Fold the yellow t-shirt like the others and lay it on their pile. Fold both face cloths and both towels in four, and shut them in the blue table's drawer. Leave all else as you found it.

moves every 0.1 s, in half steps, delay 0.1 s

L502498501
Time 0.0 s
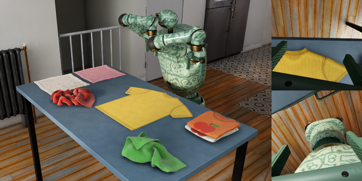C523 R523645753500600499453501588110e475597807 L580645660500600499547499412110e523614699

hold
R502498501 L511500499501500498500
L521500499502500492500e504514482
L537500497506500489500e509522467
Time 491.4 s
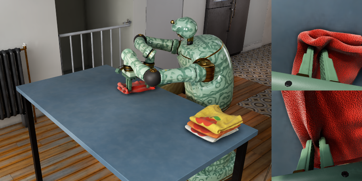C523 R514683695495600497454500589010e503626767 L485683681500600500455500589013e517638617

R499506504500502500495 L499508502500500500494
R499508504500500500495 L499508502500500500494
R499508504503500499495 L497508501500500500494
R499506502503500499500
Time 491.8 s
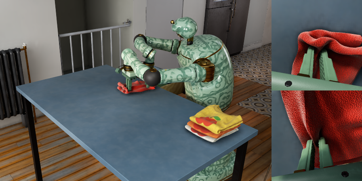C523 R514683695495600497455500589010e503626767 L485683681500600500455500589012e517638618

hold
R499506504500500500500
hold
hold
R499494504 L497496501
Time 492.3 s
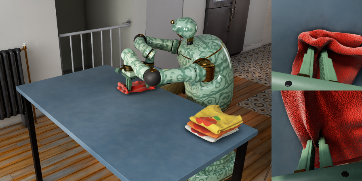C523 R514683695495600497455500589010e503626767 L485683681500600500455500589012e517638618

R496478505 L497480501
R496458505 L497460503
R499442504 L497442503
R501434504 L499434504
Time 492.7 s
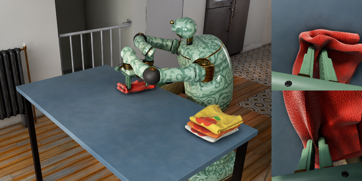C523 R513678695495600497455500589009e503623768 L484679682500600500455500589012e517635618

R499436504e510466503 L499434504
R499436504e510468503 L499436504
R501436504 L501436504
R501436504 L501436504
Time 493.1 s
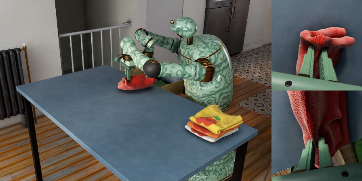C523 R513662696495600497455500589009e506613769 L483663683500600500455500589012e517623621

R501436504 L499436504
R500436506 L499438504
R501438504 L501440504
R501448504 L501450504
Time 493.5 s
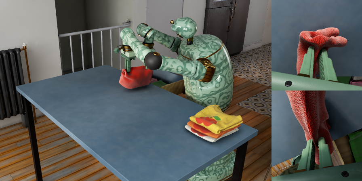C523 R513650697495600497455500589009e509606770 L483651683500600500455500589012e519615623

R501464503 L501464503
R501482503 L499482502
R500494500
hold
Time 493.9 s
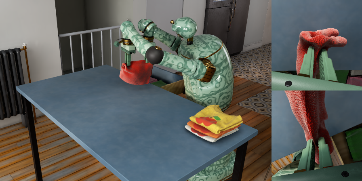C523 R513642698495600498454500589009e511601770 L483643684500600500455500589012e520610626

hold
hold
hold
hold
